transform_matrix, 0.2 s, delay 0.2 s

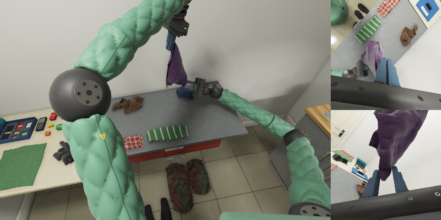R 843 -114 1001, 25 91 33, 50 -42 76, 28. L 809 -36 1269, 7 26 -96, 90 40 17, 2. Base. Camera 145 148 1645, 64 -13 -75, -28 -96 -7
right matrix: -0.826 0.504 0.252 0.843 0.022 -0.418 0.908 -0.114 0.563 0.756 0.334 1.001; gripper: 0.028
left matrix: -0.430 0.900 0.068 0.809 0.879 0.400 0.260 -0.036 0.207 0.172 -0.963 1.269; gripper: 0.002
base: 0.000 0.000 0.000

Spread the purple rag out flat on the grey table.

right matrix: -0.827 0.503 0.252 0.844 0.023 -0.418 0.908 -0.114 0.562 0.756 0.334 1.001; gripper: 0.012
left matrix: -0.431 0.900 0.067 0.809 0.878 0.401 0.260 -0.036 0.207 0.171 -0.963 1.269; gripper: 0.000
